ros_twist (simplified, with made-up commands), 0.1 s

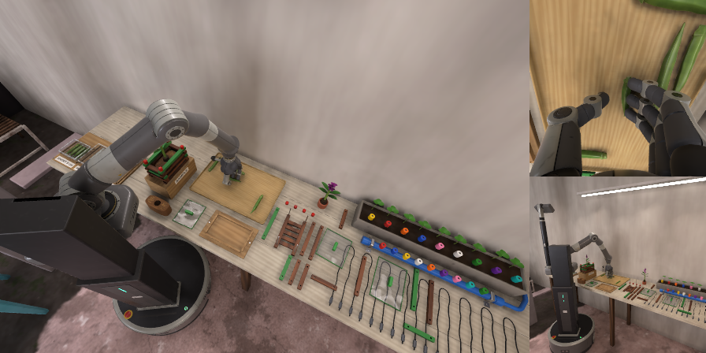R 356 -481 40, 0 0 -100, 90 -44 0, 29, tips 0 -27 176, 30 25 178, 0 25 178, -30 25 178. Base. Camera -421 -517 1139, 57 -11 -81, -10 -99 6

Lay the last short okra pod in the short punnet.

twist: {linear: {x: 0.038, y: -0.020, z: 0.000}, angular: {x: 0.00, y: 0.00, z: 0.00}}
gripper: {position: 0.028}
thumb: {thumb_x: 0.000, thumb_y: 0.000, thumb_z: 0.000}
index: {index_x: 0.000, index_y: 0.000, index_z: 0.000}
middle: {middle_x: 0.000, middle_y: 0.000, middle_z: 0.000}
ring: {ring_x: 0.000, ring_y: 0.000, ring_z: 0.000}
cmd_vel: {linear: {x: 0.000, y: 0.000}, angular: {z: 0.00}}
